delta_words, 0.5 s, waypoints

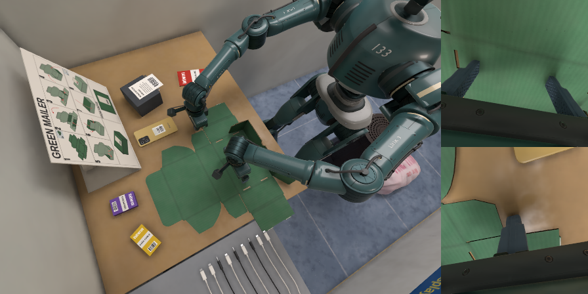R -44 754 424, 0 100 0, -47 0 88, 0. L 115 750 252, 14 99 7, -46 0 89, 104. Base. Camera 766, 7 91 41, 100 -7 0

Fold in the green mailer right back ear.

R right 4 down 1 near 14 tipaway 0 open 1 L right 2 down 13 away 1 tipright 1 open 1 B500501500
